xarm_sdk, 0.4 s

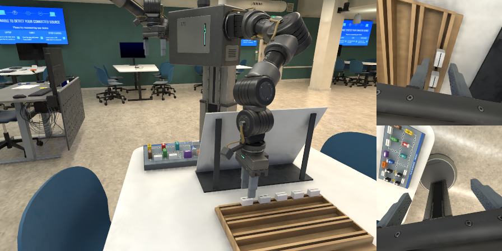R 301 -99 455, 0 0 -100, 0 -100 0, 110. L 516 544 87, 0 0 -100, -61 -79 0, 36. Base. Camera 1064 794 479, -71 -63 -32, -66 75 0
right.set_servo_cartesian([300.8, -99.2, 455.0, -180.0, 0.1, -0.1])
right.set_gripper_position(850)
left.set_servo_cartesian([516.0, 543.7, 86.8, -180.0, 0.0, -37.5])
left.set_gripper_position(278)
base.move(0.0, 0.0, 0.0)

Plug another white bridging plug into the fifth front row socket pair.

right.set_servo_cartesian([300.7, -99.7, 455.0, -180.0, 0.0, -0.1])
left.set_servo_cartesian([516.4, 543.1, 76.7, -180.0, 0.0, -37.0])
base.move(0.1, 0.0, 0.0)
